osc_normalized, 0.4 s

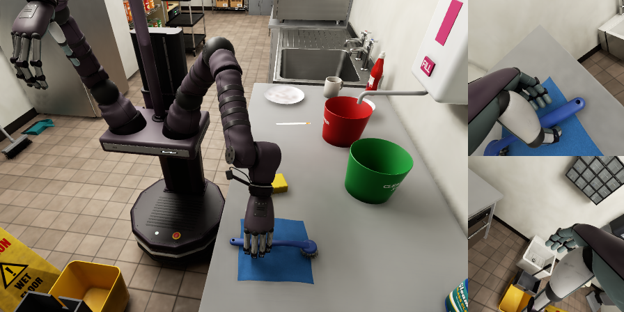R 489 25 445, 0 0 -100, 100 0 0, 114, tips 15 -24 137, 21 109 141, 4 109 141, -13 110 136, -28 111 118. L 622 529 28, 0 1 -100, -100 -1 0, 44, tips 15 -12 140, 21 -71 141, 4 -71 141, -12 -72 136, -27 -75 121. Camera 1064 563 706, -76 -14 -64, -16 99 -2

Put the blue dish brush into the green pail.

[0.000, 0.000, 0.000, 0.000, 0.000, 0.000, -1.00, 0.000, 0.000, 0.000, 0.000, 0.000, 0.000, 0.000, 0.000, 0.000, 0.000, 0.000, 0.000, 0.000, 0.000, 0.000, -0.001, -0.002, -0.066, 0.000, 0.000, 0.000, 0.23, 0.000, 0.000, 0.000, 0.000, 0.000, 0.000, 0.000, 0.000, 0.000, 0.000, 0.000, 0.000, 0.000, 0.000, 0.000]
